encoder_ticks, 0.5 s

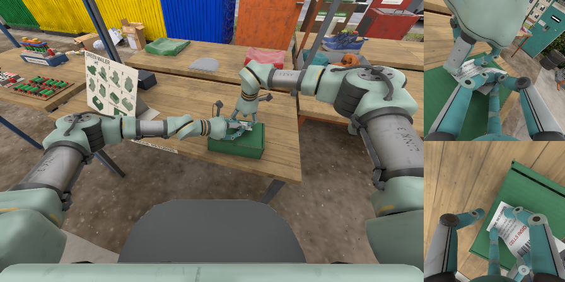R joints 95 22 -106 76 -119 87 47, 629 -147 899, 19 -6 -98, -93 29 -20, 41, tips 0 -29 146, 25 14 146, -25 14 146. L joints 76 25 -101 95 -131 2 -8, 547 -121 928, 29 -91 -30, -44 -40 80, 0, tips 0 7 146, 6 -3 146, -7 -4 147. Torso joints 348. Base. Head 0 50. Camera 103 0 1378, 64 0 -77, 0 -100 0
3124,2303,840,2914,689,3038,2586,41,0,-29,146,25,14,146,-25,14,146,2908,2327,901,3126,556,2076,1960,0,0,7,146,6,-3,146,-7,-4,147,348,0,0,2048,2049,2616

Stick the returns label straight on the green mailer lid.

3119,2302,838,2913,685,3033,2589,42,0,-29,146,25,15,147,-25,17,147,2919,2326,894,3123,564,2069,1965,19,0,16,146,15,-8,147,-16,-10,146,347,0,0,2048,2049,2616
